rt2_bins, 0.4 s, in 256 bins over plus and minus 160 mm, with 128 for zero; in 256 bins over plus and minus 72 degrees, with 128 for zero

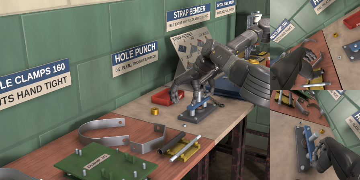R 523 -110 58, 0 0 -100, 80 60 0, 4, tips 18 33 106, 18 60 108, 7 45 63, -10 41 57, -22 41 51. L 536 188 154, 0 0 -100, -100 0 0, 46, tips 15 -16 125, 21 -77 126, 4 -78 125, -13 -78 122, -27 -80 109. Base. Camera 247 1334 606, 37 -87 -33, -92 -38 -4

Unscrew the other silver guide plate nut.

0 127 127 128 128 128 83 231 129 124 128 128 133 128 128 128 128 128 128 128 128 128 128 128 128 128 128 128 128 132 128 128 128 128 128 128 128 128 128 128 128 128 128 128 128 128 128 128
